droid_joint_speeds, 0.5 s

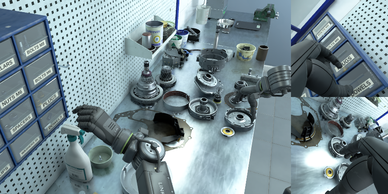R joints 152 16 -115 102 -69 69 -103, 447 8 300, 0 0 -100, 100 0 0, 81, tips 13 -10 103, 18 89 104, 3 90 105, -11 90 102, -24 88 86. L joints 44 120 -27 117 9 -56 95, 423 584 452, 67 68 -28, -19 -21 -96, 22, tips 12 -15 104, 13 -63 105, 5 -36 62, -8 -34 54, -18 -33 49. Torso joints 637. Camera -138 622 909, 75 -30 -59, -37 -93 0

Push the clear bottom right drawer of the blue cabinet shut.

[0.00, -0.01, 0.00, -0.01, 0.00, 0.00, 0.00, 0.00, 0.000, 0.000, 0.000, 0.000, 0.000, 0.000, 0.000, 0.000, 0.000, 0.000, 0.000, 0.000, 0.000, 0.000, 0.000, -0.09, 0.21, 0.23, 0.06, 0.57, -0.04, -0.17, 0.72, 0.000, 0.000, 0.000, 0.000, 0.000, 0.000, 0.000, 0.000, 0.000, 0.000, 0.000, 0.002, 0.000, 0.001, 0.003, -0.001]
